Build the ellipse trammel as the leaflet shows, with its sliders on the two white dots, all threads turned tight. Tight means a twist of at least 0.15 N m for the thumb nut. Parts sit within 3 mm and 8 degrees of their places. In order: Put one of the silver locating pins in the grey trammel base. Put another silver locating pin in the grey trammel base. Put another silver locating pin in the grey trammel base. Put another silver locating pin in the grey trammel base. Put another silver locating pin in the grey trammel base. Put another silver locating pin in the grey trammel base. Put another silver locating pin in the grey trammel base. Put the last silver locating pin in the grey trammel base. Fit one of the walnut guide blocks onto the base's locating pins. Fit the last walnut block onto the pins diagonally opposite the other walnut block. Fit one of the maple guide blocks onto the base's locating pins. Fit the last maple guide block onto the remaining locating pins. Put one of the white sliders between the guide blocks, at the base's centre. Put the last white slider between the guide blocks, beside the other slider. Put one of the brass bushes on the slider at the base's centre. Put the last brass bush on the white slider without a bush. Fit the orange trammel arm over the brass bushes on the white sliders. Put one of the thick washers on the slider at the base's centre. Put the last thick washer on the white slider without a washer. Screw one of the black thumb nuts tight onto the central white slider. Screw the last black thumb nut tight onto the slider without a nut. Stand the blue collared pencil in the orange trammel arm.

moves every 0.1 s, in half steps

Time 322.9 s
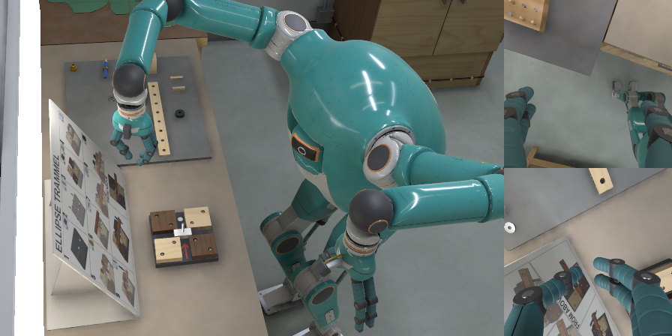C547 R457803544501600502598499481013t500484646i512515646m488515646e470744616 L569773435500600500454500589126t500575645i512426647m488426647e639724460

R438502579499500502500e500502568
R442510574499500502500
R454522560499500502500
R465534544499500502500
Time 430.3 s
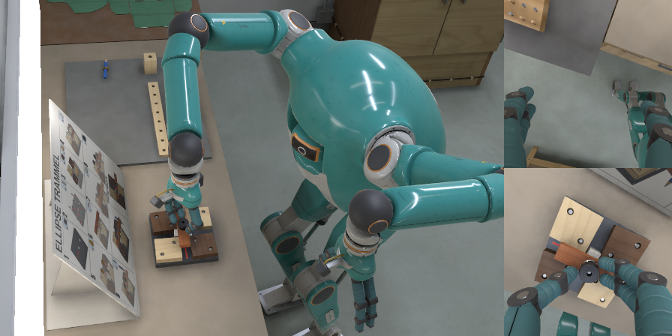C547 R490814503499600500427500568025t500478646i512521647m488521647e487737576 L569773435501600500454500589126t500575645i512426647m488426647e639724460

R500500503498392499500e486518507
R499500502500392500500
R500500500500390500500e492516503
R499502502500390500500
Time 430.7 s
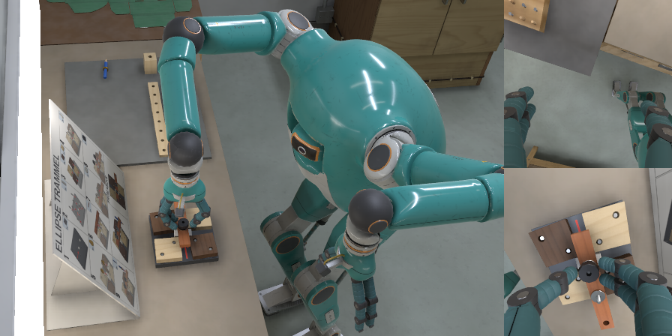C547 R491814503500600500400500492025t500478646i512521647m488521647e484741577 L569773435501600500454500589126t500575645i512426647m488426647e639723460

R499500502500392500500
R500500503500392500500e493516502
R499500502498392499500
R499498502498392499500e494512500
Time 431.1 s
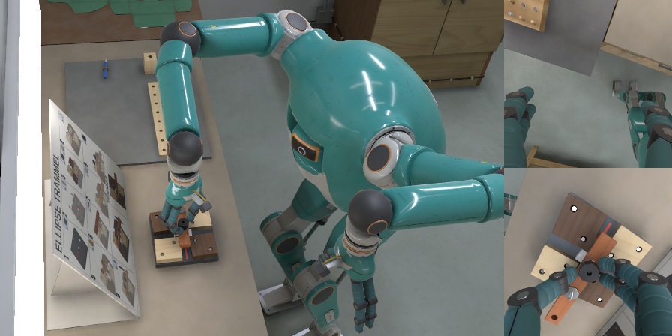C547 R490814504500600500438500421025t500478646i512521647m488521647e482745578 L569773435501600500454500589126t500575645i512426647m488426647e639724460

R497500500500392500500
R498500499500390500500
R498502499500390500500e497516497
R498500499500392500500
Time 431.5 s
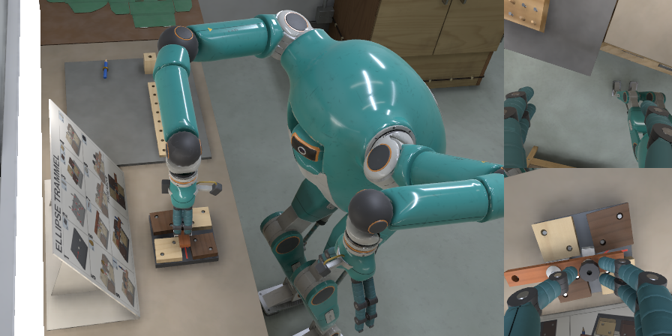C547 R490814504500600500516500401025t500478646i512521647m488521647e481748578 L569773435501600500454500589126t500575645i512426647m488426647e639724460

R500500500500392500500e498510499
R497500500500392500500
R498500499500392500500
R498502499500390500500e500506497
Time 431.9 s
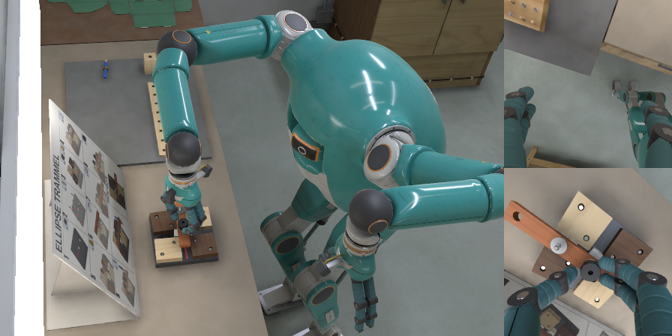C547 R490814504500600501583500445025t500478646i512521647m488521647e481751577 L569773435501600500454500589126t500575645i512426647m488426647e639724460

R498500499500390500500
R501498498500392500500
R501500498500392500500e500508497
R500500500500392500500
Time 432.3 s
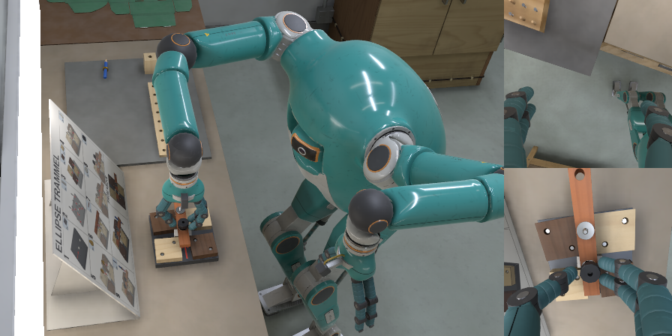C547 R490814503499600501597501524025t500478646i512521647m488521647e481753577 L569773435501600500454500589126t500575645i512426647m488426647e639724461

R501500498498392499500
R501502498498390499500e497510500
R501500498500390500500
R500500500500392500500e499506502
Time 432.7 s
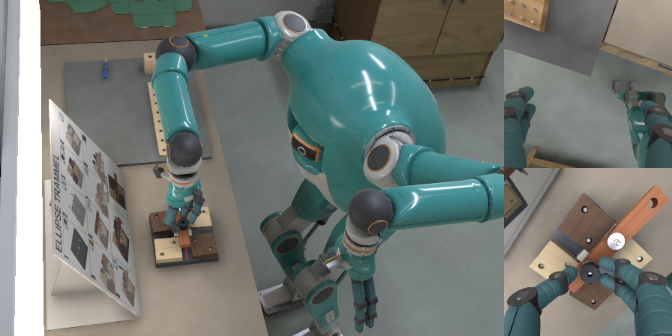C547 R490814503499600500548500588025t500478646i512521647m488521647e480755577 L569773435501600500454500589126t500575645i512426647m488426647e639724460

R500500500500416500500t500506500i500495500m500494500
R500500500500460500500
Rt500506500i500495500m500494500
Rt500501499i500494500m500499499
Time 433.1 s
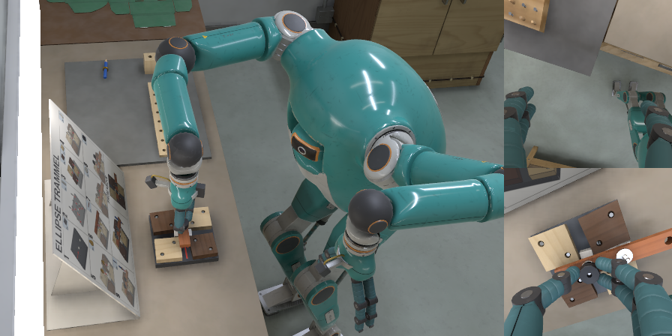C547 R490814503499600500511500599019t500482646i512517647m488518647e480756577 L569773435501600500454500589126t500575645i512426647m488426647e639724460

Ri500494500
Rt500505498i500499499m500496498
Rt500509497i500498498m500493498
Rt500510497i500497498
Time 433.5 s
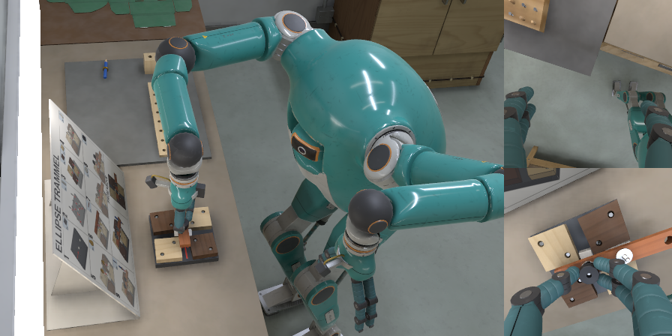C547 R490814503499600500511500599017t500482646i512515647m488518647e480756577 L569773435501600500454500589126t500575645i512426647m488426647e639724460

R500500500500524500500m500493498
R500500500500568500500i500495498m500492498e501494498
R500500500500598500500
R499500502500608500500e502486501
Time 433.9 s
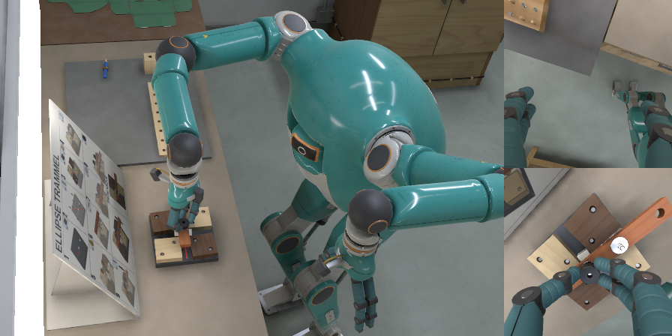C547 R490814503499600500553500585016t500483646i512515646m488518647e480755577 L569773435501600500454500589126t500575645i512426647m488426647e639724460

R499500502500610500500t500509497i500495498m500491497
R497500500502610501500t500510496i500494498m500490497
R499500502502608501500
R500500500500608500500e502488501
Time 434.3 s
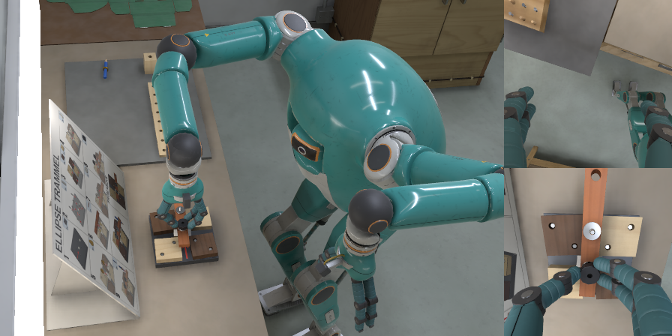C547 R490814503499600501598500519016t500483646i512515646m488518647e480753577 L569773435501600500454500589126t500575645i512426647m488426647e639724460

R500500500500610500500
R499500502502610501500
R499500502500608500500e502488501
R502500501500608500500
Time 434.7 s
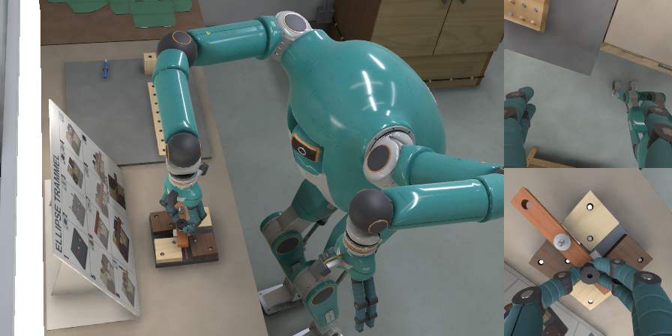C547 R490814504500600501580500440016t500484645i512515646m488518647e481751577 L569773435501600500454500589126t500575645i512426647m488426647e639724460

R502500501500610500500
R502504501500608500500e502488501
R502500501502608501500
R502500501502610501500
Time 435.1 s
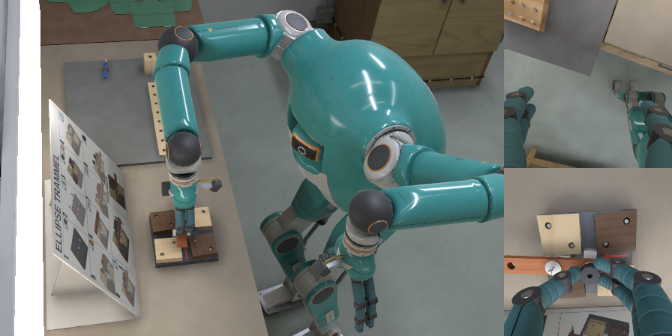C547 R490814504500600501511500401016t500484645i512515646m488518647e481748578 L569773435501600500454500589126t500575645i512426647m488426647e639724460

R503502500500610500500e503486500
R502500501500608500500 Le500504497
R502500501500608500500
R503502500501610498500e507484498
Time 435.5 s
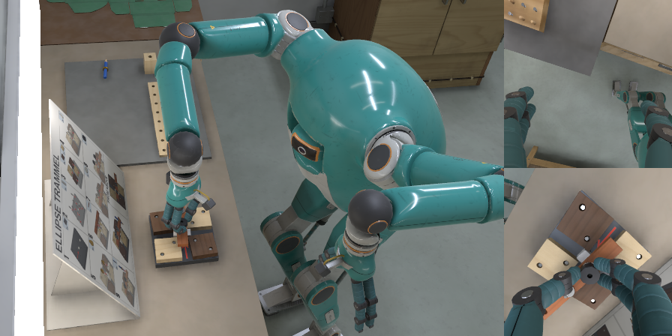C547 R490814504500600500434500425016t500484645i512515646m488518647e482745578 L569773435501600500454500589126t500575645i512426647m488426647e639724460

R501502498501610498500
R501502498502608501500
R500500500502608501500e511480493
R501502498500610500500
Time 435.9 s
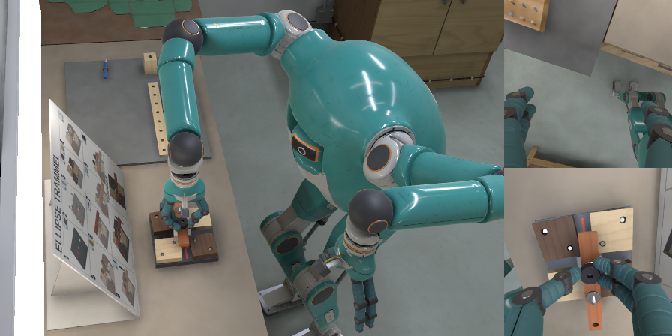C547 R490814503500600500400500498016t500484645i512515646m488518647e484741577 L569773435501600500454500589126t500575645i512426647m488426647e639724460

R501502498500610500500
R500502500500608500500e511480496
R500502500500608500500
R501502498502608501500
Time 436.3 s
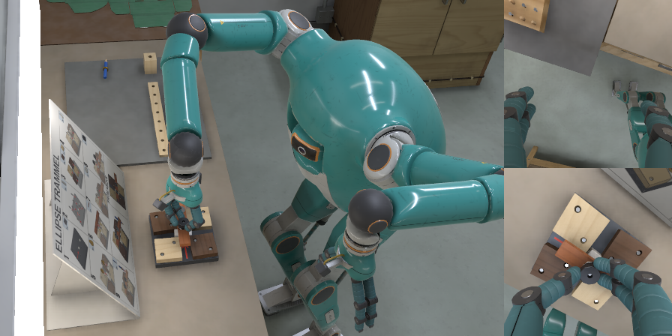C547 R490814503499600499431500572015t500484645i512515646m488518647e486737576 L569773435501600500454500589126t500575645i512426647m488426647e639724460

R500502500502584501500e512486492
R500502500500540500500
hold
hold
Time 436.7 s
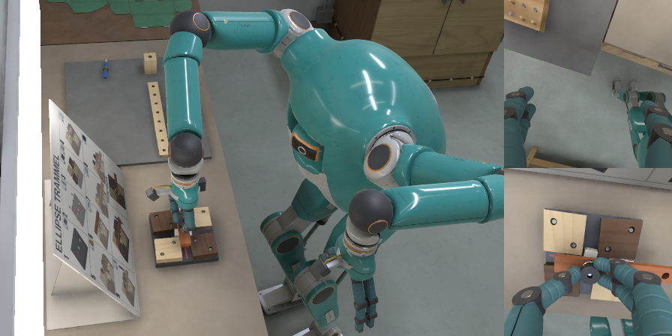C547 R490814503499600500463500593015t500484645i512515646m488518647e488735575 L569773435501600500454500589126t500575645i512426647m488426647e639724460

R500502500500500500500
hold
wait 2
Rt500505499i500497499m500495499
Rt500501500i500499500m500499500
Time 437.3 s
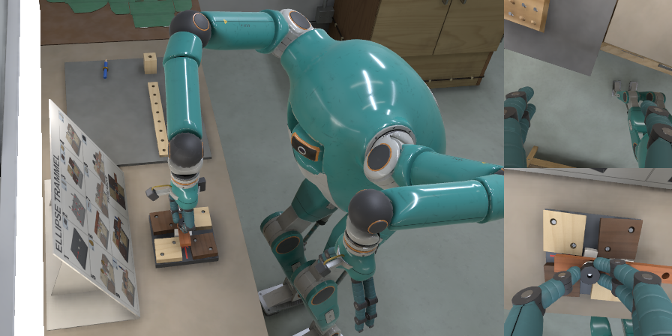C547 R490814503499600500464500593016t500483645i512515646m488518647e488735575 L569773435501600500454500589126t500575645i512426647m488426647e639724460

Rt500499500i500502500m500502500
Rt500497500i500503500m500503500
Rt500497500i500504500m500504500
hold
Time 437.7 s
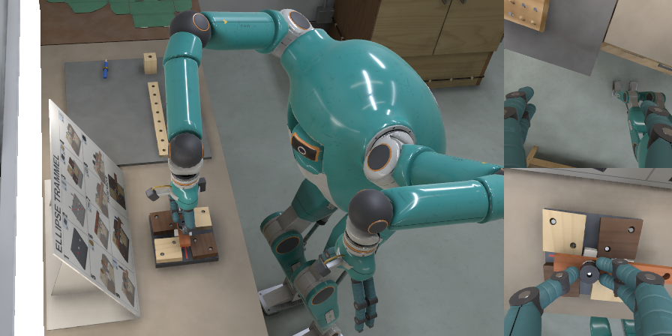C547 R490815503499600500463500593023t500480646i512518646m488522647e488735575 L569773435501600500454500589126t500575645i512426647m488426647e639724460

Rm500501500
hold
R500500500500476500500t500499499i500501500
R502500501500432500500i500501500m500499499
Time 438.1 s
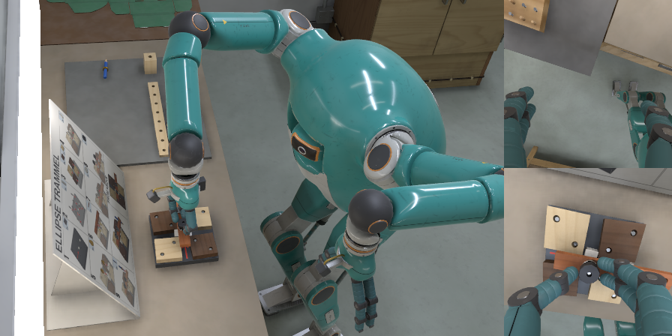C547 R490815503499600500450500587025t500479646i512520646m488522647e487735575 L569773435501600500454500589126t500575645i512426647m488426647e639724460

R502500501500400500500i500501500e490514505
R500498500498392499500t500499500
R502498501498392499500
R500500503500392500500e489516507
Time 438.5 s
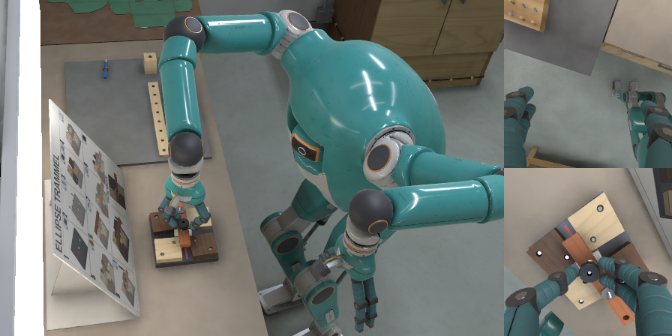C547 R491815503500600499403500523025t500478645i512520646m488521646e485740577 L569773435501600500454500589126t500575645i512426647m488426647e639724460

R499500502500392500500
R499500502500390500500
R500502503500390500500e492518503
R499500502498392499500
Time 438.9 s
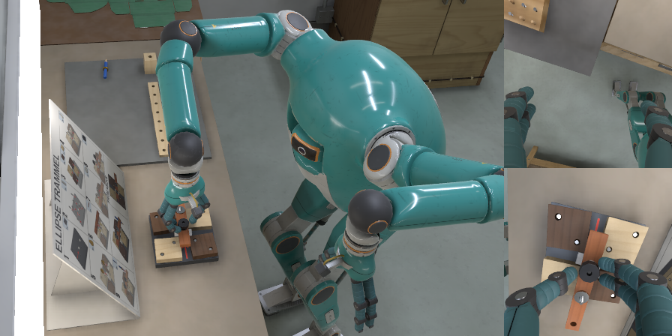C547 R491815504500600500417500444025t500478645i512520646m488521646e483743578 L569773435501600500454500589126t500575645i512426647m488426647e639724460

R499500502500392500500e496512499
R497500500500390500500
R500500500500390500500
R499502502501392498500e496514499
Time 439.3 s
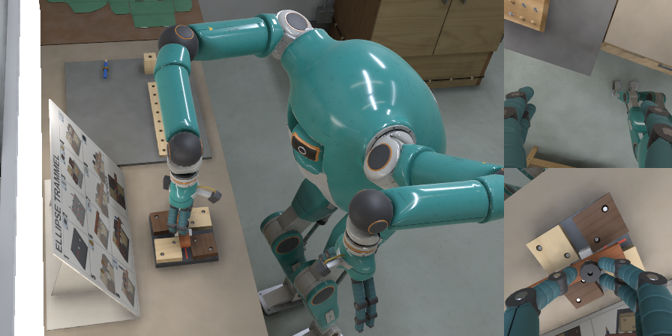C547 R490815504500600500485500401026t500478645i512521646m488521646e481747578 L569773435501600500454500589126t500575645i512426647m488426647e639724460

R500498500500392500500
R500500500500390500500
R498500499498390499500e497510500
R498500499500392500500
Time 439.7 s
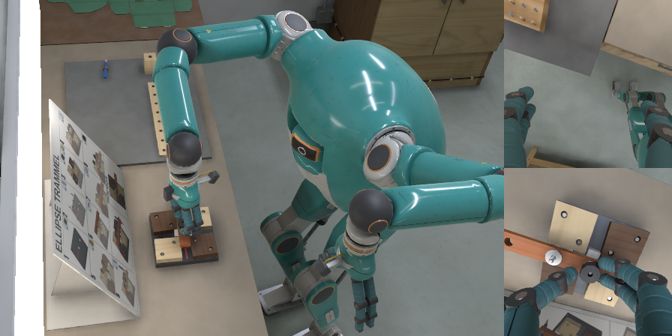C547 R490815504500600501563500422026t500478645i512521646m488521646e481750578 L569772435500600500454500589126t500575645i512426647m488426647e639724460

R498500499500392500500
R500502500500390500500e498508499
R498500499500392500500
R500498497500392500500
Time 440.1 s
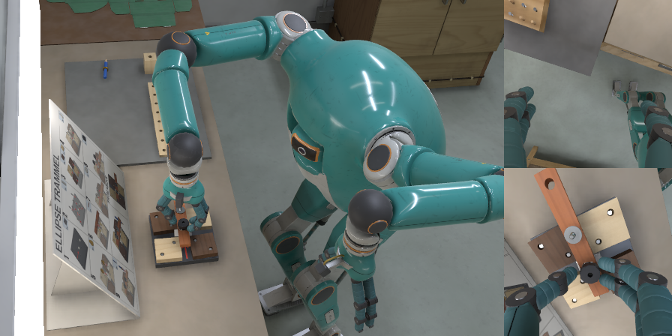C547 R490815504499600501600501493026t500478645i512521646m488521646e480752578 L569773435501600500454500589126t500575645i512426647m488426647e639724460

R501500498500392500500e498512499
R500500500500392500500
R501500498500390500500e500502500
R501500498498390499500
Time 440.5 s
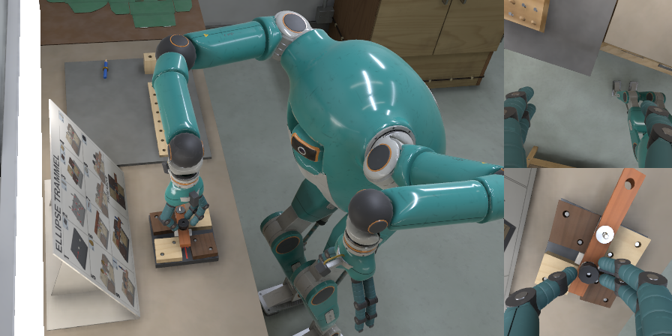C547 R490815503499600500572501569026t500478645i512521646m488521646e480754577 L569773435501600500454500589126t500575645i512426647m488426647e639724460

R503500500500392500500
R502502501500392500500e498508499
R501500498500416500500t500504500i500495500m500496500
R500500500500460500500
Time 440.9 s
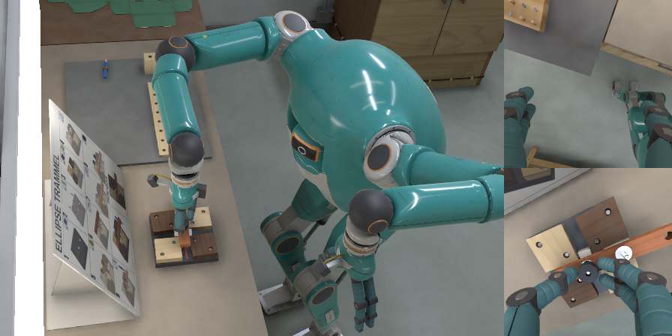C547 R491815503499600500513500599022t500480645i512519646m488520646e480755578 L569773435501600500454500589126t500575645i512426647m488426647e639724460

Rt500505500m500496500
Rt500499500m500496500
Rt500499500i500501500m500496500
R500500500m500496500
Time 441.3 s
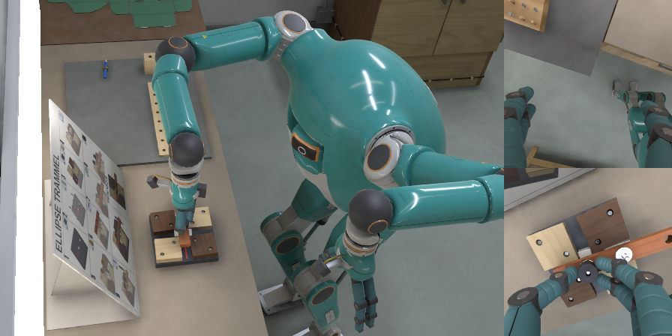C547 R491815503499600500511500599020t500479646i512517647m488516647e480756578 L569773435501600500454500589126t500575645i512426647m488426647e639724460

Rm500495500
Rt500503499i500497499m500499499
Rt500506498i500495499m500498499
Rt500505498i500496499
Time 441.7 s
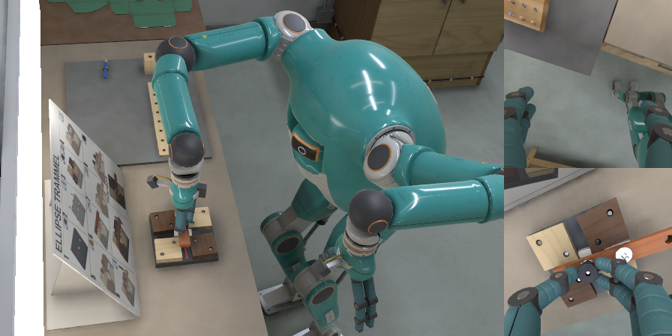C547 R491815503499600500511500599018t500480645i512516646m488515647e480756578 L569773435501600500454500589126t500575645i512426647m488426647e639724460

R500500500500524500500t500504499
R500500500500568500500t500504499i500497499m500497499
R499500502500598500500t500505499i500496499m500496499e501492498
R497500500500608500500t500506498
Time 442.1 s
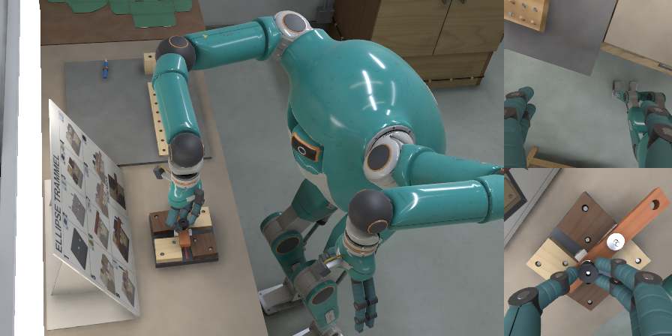C547 R490815503499600500561500579018t500481645i512516646m488515647e480755577 L569773435501600500454500589126t500575645i512426647m488426647e639724460

R497500500500608500500t500507498i500495499m500495498e502488501
R499500502500608500500i500494498m500494498
R499500502502610501500t500508498
R499500502500610500500t500508497m500494498e502488501
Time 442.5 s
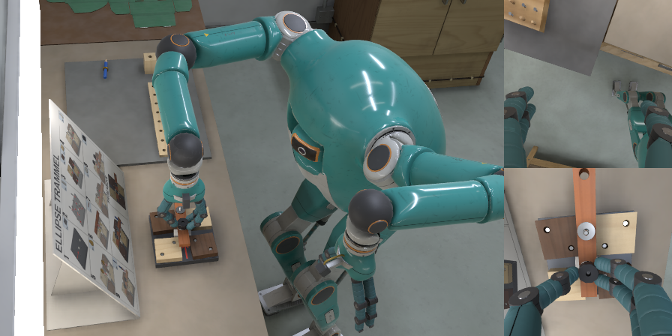C547 R490815504499600501600501508017t500481645i512516646m488515646e480753577 L569773435501600500454500589126t500575645i512426647m488426647e639724460

R500500503500608500500i500493498m500493498
R500500503500610500500
R502502501500610500500e503490497
R502502501500608500500
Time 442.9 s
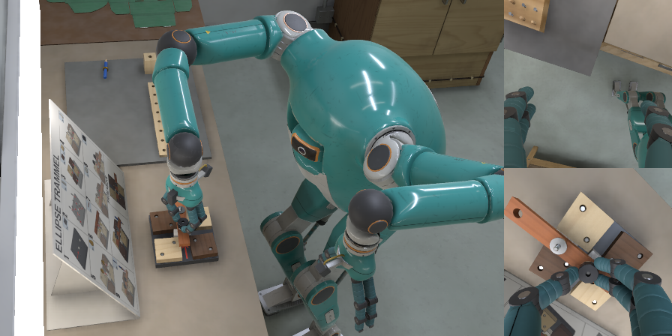C547 R490815504500600500573500432016t500481645i512515646m488514646e480751578 L569773435501600500454500589126t500575645i512426647m488426647e639724460

R500500503500608500500
R500502503501608498500e503486500
R502502501503610500500
R500500500502610501500
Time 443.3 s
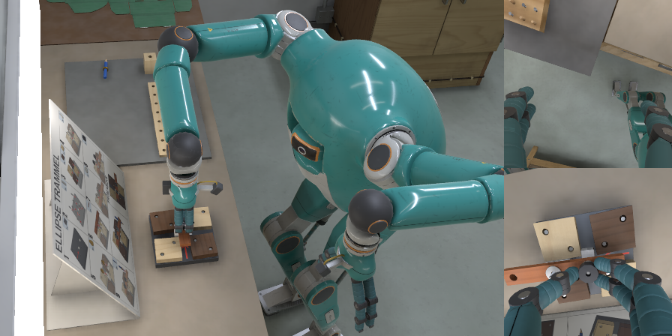C547 R490815504501600501510501401016t500481645i512515646m488514646e481748578 L569773435501600500454500589126t500575645i512426647m488426647e639724460

R502500501500608500500
R502500501500608500500e506484500 Le502500501
R501500498502610501500
R501500498502608501500
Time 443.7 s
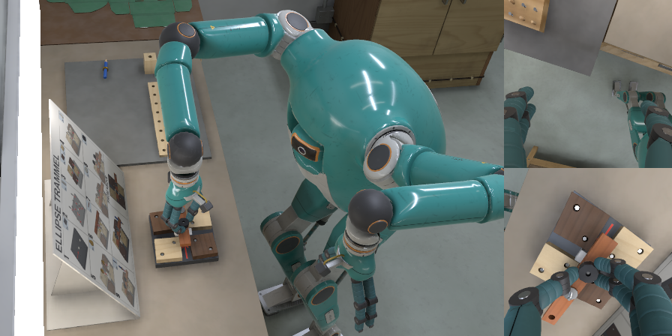C547 R491815504500600500426500433016t500481645i512515646m488514646e482745578 L569773435501600500454500589126t500575645i512426647m488426647e639724460

R501500498500608500500e508480497
R501500498500610500500
R501502498500610500500
R501502498500608500500e508484497
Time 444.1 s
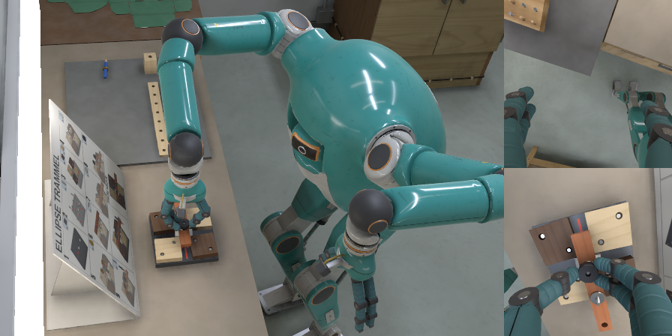C547 R491815503500600499400500509016t500481645i512515646m488514646e484742577 L569773435501600500454500589126t500575645i512426647m488426647e639724460

R500500500500608500500
R500502497500608500500
R498500499502608501500e515480492
R498502499502610501500
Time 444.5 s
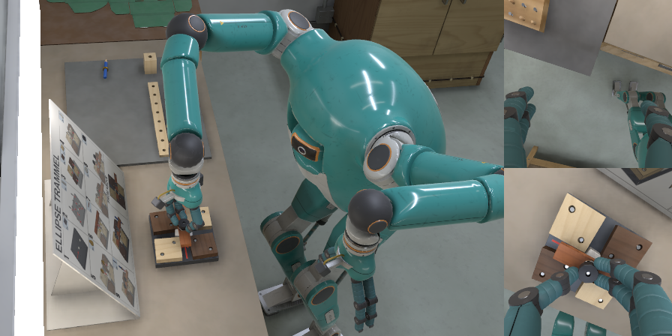C547 R491815503499600500431500572016t500481645i512515646m488514646e486737576 L569773435501600500454500589126t500575645i512426647m488426647e639724460

R498502499500586500500
R498500499500540500500
hold
Rt500507498i500495498m500495498
Rt500505498i500496498m500496498
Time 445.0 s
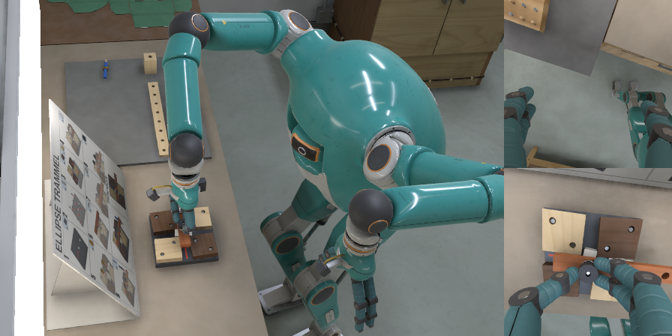C547 R490815503499600500463500593017t500481645i512516646m488514646e487736575 L569773435501600500454500589126t500575645i512426647m488426647e639724460

hold
Rt500505499
hold
hold
Rt500503499i500498499m500498499
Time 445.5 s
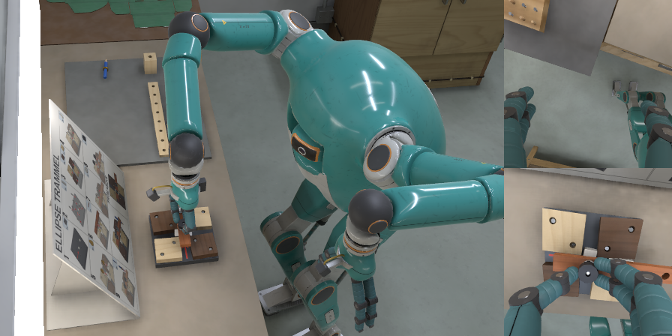C547 R490815503499600500463500593017t500481646i512516646m488514646e487736575 L569773435501600500454500589126t500575645i512426647m488426647e639724460

Rt500500499i500500501m500500501
Rt500498500i500502500m500501500
Rt500497500i500503500m500503500
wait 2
Rt500501500i500501500m500503500
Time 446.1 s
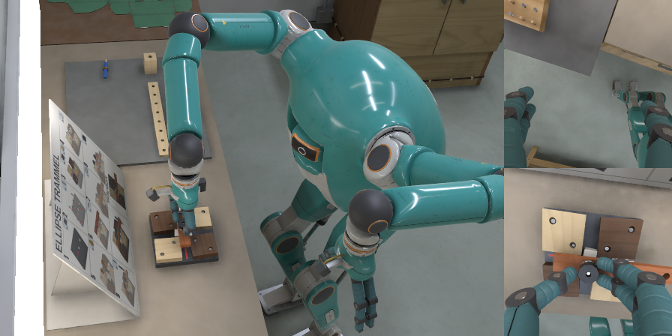C547 R490815503499600500463500593024t500477645i512519646m488518646e487736575 L569773435501600500454500589126t500575645i512426647m488426647e639724460

Rt500501500i500501500m500503500
R500500500500474500500i500502500e500500500
R500500500498428499500
R502500501498398499500
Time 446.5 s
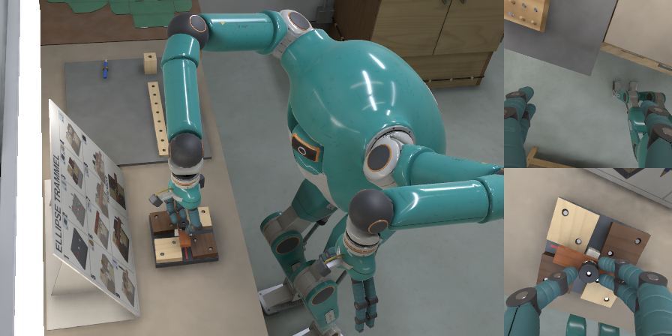C547 R491815503500600499433500574025t500478645i512521646m488520646e486737576 L569773435501600500454500589126t500575645i512426647m488426647e639724460

R500500500500388500500e489520504
R499500502500388500500
R500500503498388499500e490516502
R500500503498386499500
